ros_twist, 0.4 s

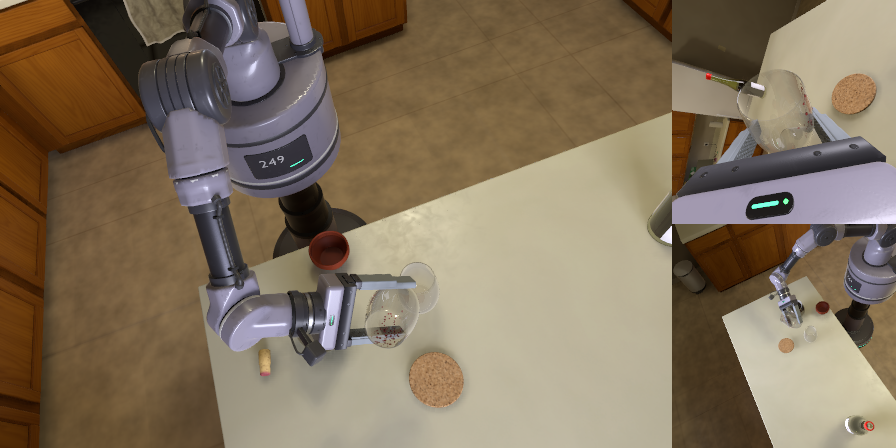R 615 116 180, 11 88 -47, 53 -45 -72, 82. Camera 880 49 918, -53 2 -85, 30 94 -17

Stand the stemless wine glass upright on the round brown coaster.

twist: {linear: {x: 0.145, y: 0.061, z: -0.091}, angular: {x: -0.39, y: -0.57, z: 0.05}}
gripper: {position: 0.066}
